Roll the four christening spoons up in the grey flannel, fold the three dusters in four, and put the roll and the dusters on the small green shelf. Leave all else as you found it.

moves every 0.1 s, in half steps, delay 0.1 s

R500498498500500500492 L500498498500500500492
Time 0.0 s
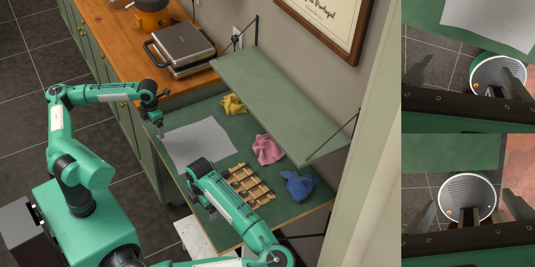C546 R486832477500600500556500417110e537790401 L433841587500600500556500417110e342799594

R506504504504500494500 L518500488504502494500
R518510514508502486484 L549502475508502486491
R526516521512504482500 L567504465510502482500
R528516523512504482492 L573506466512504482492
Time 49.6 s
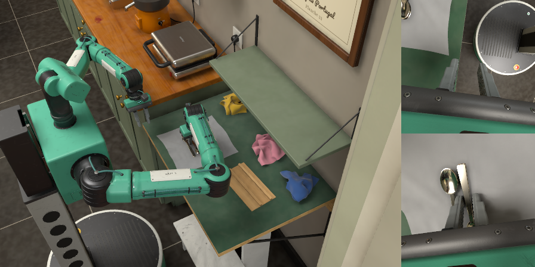C546 R473872595491598518590500543016e496812495 L420851605515594469410500457033e351808692

R498466498500500500503
R500462498
R500466496502500500503
R498470494508500502500
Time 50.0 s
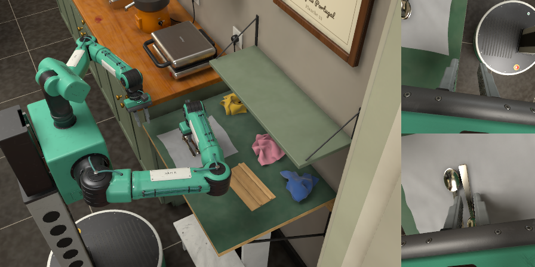C546 R473867595491598518590500543019e497810495 L420851605515594469410500457033e351808692

R498474492514500506506
R496478482518500508500
R493480472522500510505
R489482460524500513500
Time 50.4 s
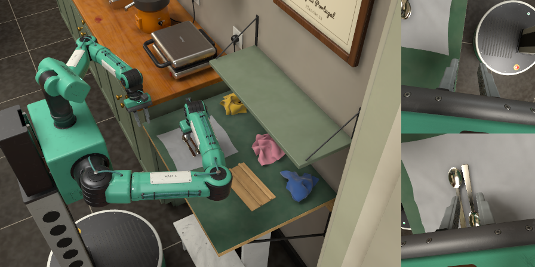C546 R473861593487595527590500543028e497810488 L420851605515594469410500457033e351808692

R487482450524500513506e496516408
R485484440524500513500
R483484432526498513506
R482488422526498513500
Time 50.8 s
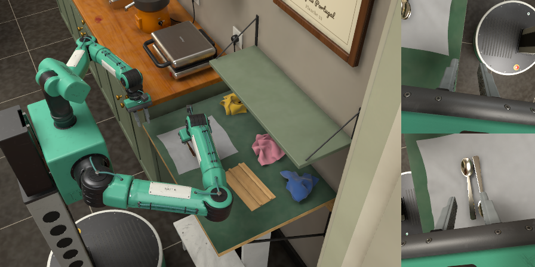C546 R470857583479587544590500543039e496814468 L420851605515594469410500457033e351808692

R480490414524500513505
R476494407524500513500
R478496409522500510500
R485496442514500506500
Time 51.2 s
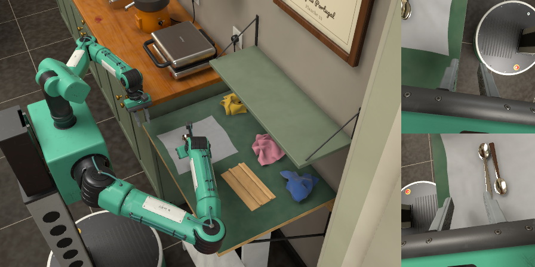C546 R466855565472575559590500543050e487819440 L420851605515594469410500457033e351808692

hold
hold
hold
hold
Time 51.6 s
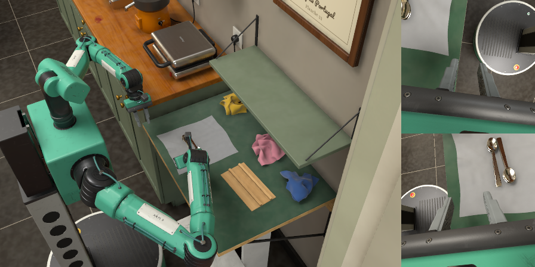C546 R464855557470571564590499543050e482819430 L420851605515594469410500457033e351808692

hold
R494504508500500500496 L538514495510500504503
R490512518500500500492 L578530492520500508500
R494518522 L590536490526500513500
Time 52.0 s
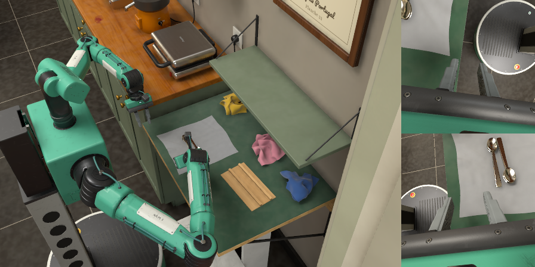C546 R463855558470571564590499543046e483819431 L423852605514595471410500457036e356809691

R492518518500500502496e510508522 L576534492526500513500
R490516514e508506516 L556532493526500511500
R492518510 L542532495524500509500
R496522506 L526534497520500506500
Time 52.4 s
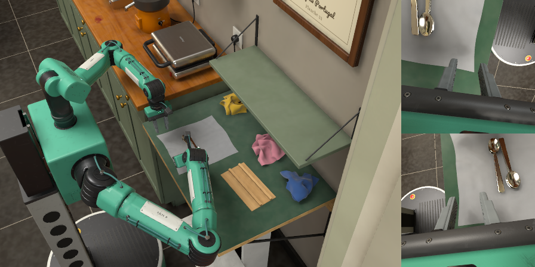C546 R462860562469571564590501543038e485821435 L440860603504599490410499457036e383810683

R496526502 L510534498514500504500
R496532502 L502534500
R498534500 L498534500502500500500
R498528500 L498528500
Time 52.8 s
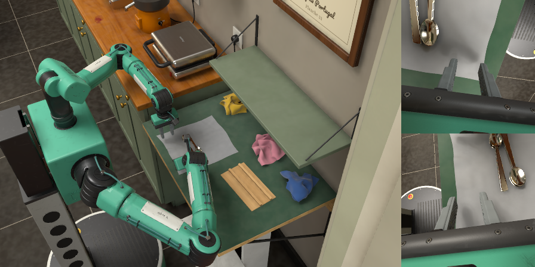C546 R462866563469571564590500543038e484824436 L444868603500600500410500457036e391813679

R498520500 L498520500e500506498
R498512500 L498510500
R498506500 L498506500
R498504500
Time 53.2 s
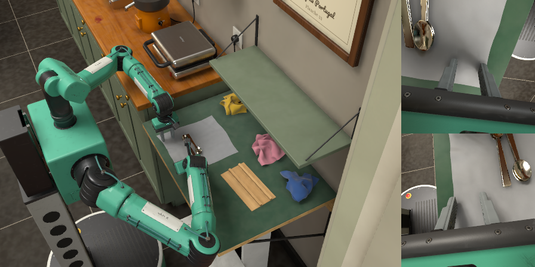C546 R462871563469571564590500543038e483826436 L444873603500600500410500457036e391814678

R498502500500500498497 L498502500
hold
hold
hold
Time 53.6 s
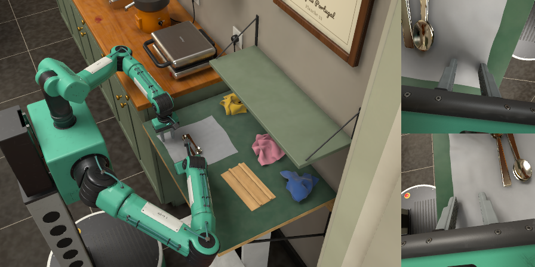C546 R462871563470571564590499543035e483827436 L444873603500600500410500457036e391814678

hold
R498504500 L498504500
L498506500
R498506500
R498508500 L498508500
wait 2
R498506500498500500497 L498506500500500500497
R498504500498500500492 L498504500500500500490
hold
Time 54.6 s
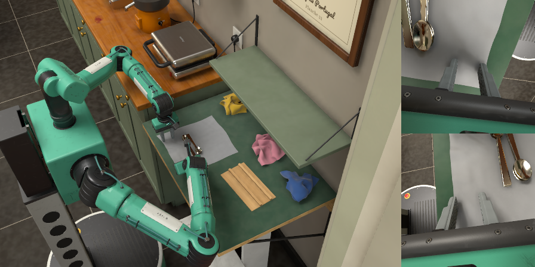C546 R462871563470570564590500543033e483827436 L444873603500600500410500457034e391815678

R498504500498500500495 L500502500500500500497
R500504500
R500504502500500500495 L500502502500500500494
R502504502 L502502502
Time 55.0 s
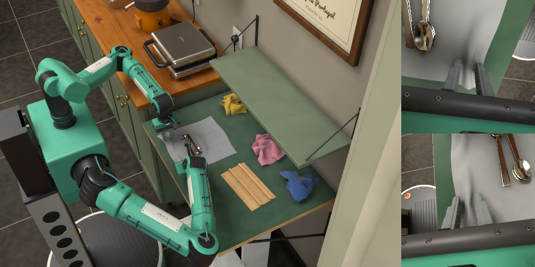C546 R462871563469570564590500543023e483827436 L444873603500600500410500457024e391815678

R502504502498500500495 L502502502500500500496
L502502502
R502504502498500500496 L502502502500500500495
R504504502 L504502502
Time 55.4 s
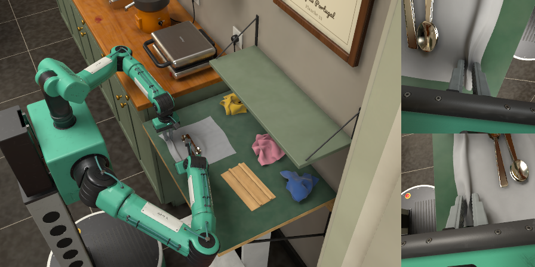C546 R462871563469570564590500543014e483827436 L445873603500600500410500457014e391815678

R504504502500500498497 L502502502500500500497
R504504502 L502504502
L502504502500498500505
R502504502
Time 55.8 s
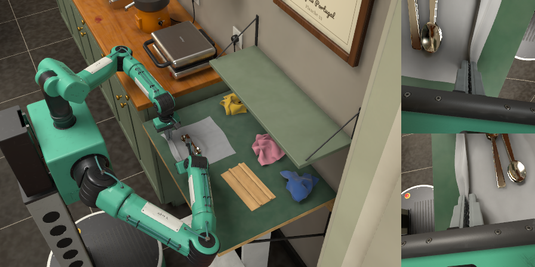C546 R463871564469570564590500544005e484827437 L445873603500600500410500457002e391815678

hold
R502504502498502500495 L500502502500500498495
hold
hold
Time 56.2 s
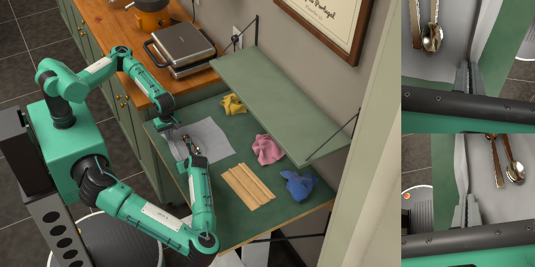C546 R463871564469570564590500543002e484827437 L446873604500600500410500457003e391815678

R500504500500500498500
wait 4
R500498500 L498498500
R498492498 L498492500
R496490498 L496490500
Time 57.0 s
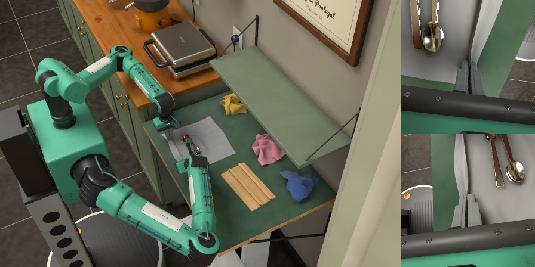C546 R463871564469570564590500543002e484827437 L446873604500600500410500456002e391815678

R492490496 L492490498
R490492494 L490492494
R490496490 L488496490
R488498484 L488498484
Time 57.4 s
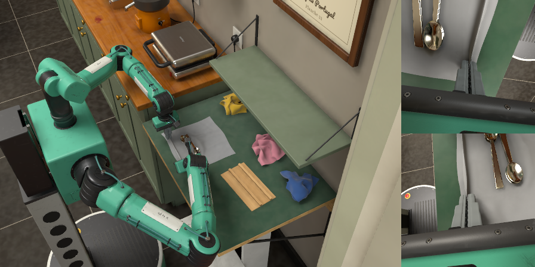C546 R462870563470571564590500543002e484826436 L445871603501600500410500456002e391814678

R486498480 L486498480
R485498474 L485498474
R483498472 L483498472
R485498468 L483498470
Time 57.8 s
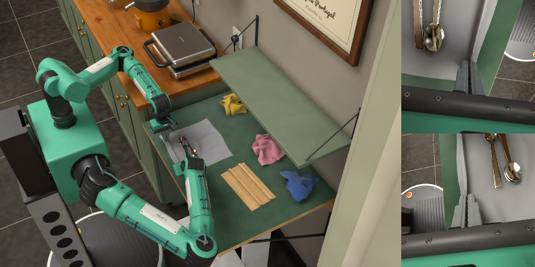C546 R460869559470571564590500543002e481825432 L442871599500600500410500456002e393814677

R485498468 L485500468
R485500468 L485500466
R483500468 L483498468500500502500
R485498468 L485498470
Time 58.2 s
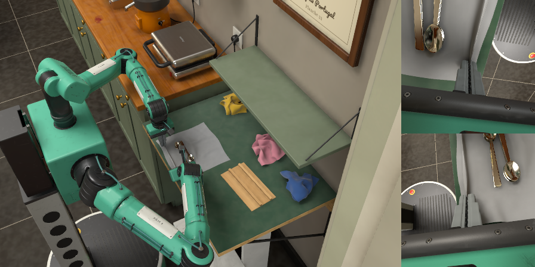C546 R457869552470571564590500543002e478823425 L439871592500600500410500456002e397816674

R487498470 L487500472
R489498474 L489500474e520496486
R488498478e490484482 L488498478e518494486
R492498482 L492496484e512500490
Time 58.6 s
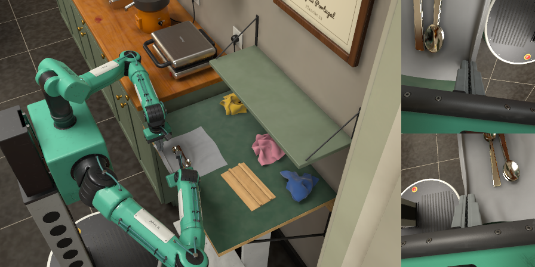C546 R454869545470571564590500543002e474821419 L436871585500600500410500456002e402816671

R496496488 L496496490e508502492
R498494494 L498494494e506500494
R500488498 L500488496e504498498
R502482500 L502484500
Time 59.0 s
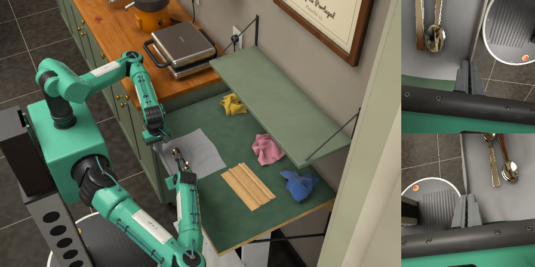C546 R453869543470571564590500543002e472818416 L436871582500600500410500456002e404816669

R502482500 L502482502
R500488500 L500488502
hold
L498498500
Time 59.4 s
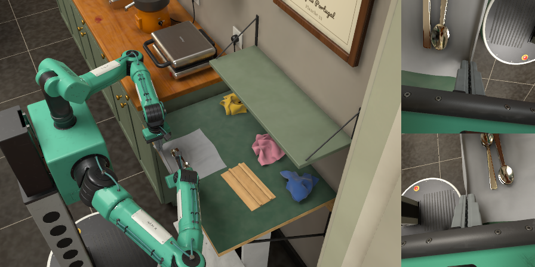C546 R454866543470571564590500543002e472817416 L436867582500600500410500456002e404815669

hold
hold
hold
R498498502 L498500502
L496500504
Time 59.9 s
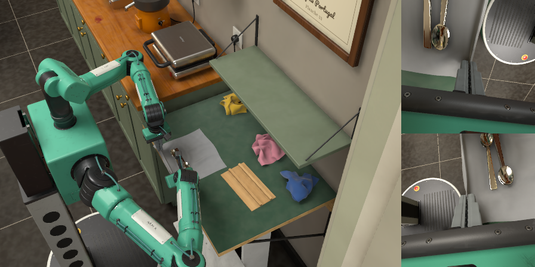C546 R454866543470571564590500543002e472817416 L437867582500600500410500456002e405815669

R498498502
hold
L498500500
hold
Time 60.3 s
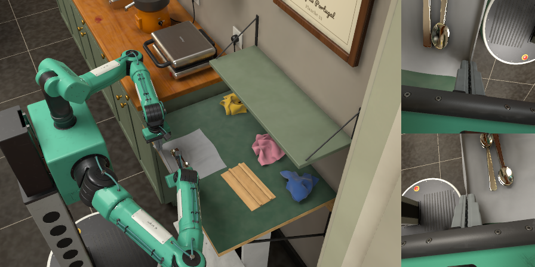C546 R454866543470571564590500543002e472818416 L436868583500600500410500456002e404815669

R502496502 L502494502
R510488506 L510486506
R516482510 L516484510
R518484510 L518486512
R518488510 L518488512
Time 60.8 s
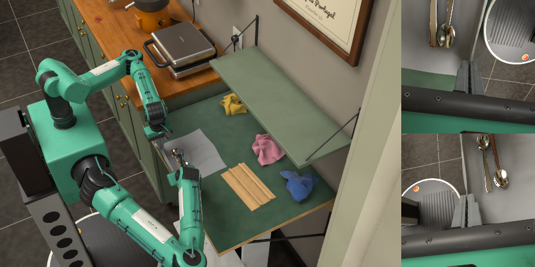C546 R456864544470571564590500543002e473817417 L439866584499600500410499456002e404813669

R518492510 L520490510
R520494512 L520496510
R522498512 L520500512
R522502512 L522502512
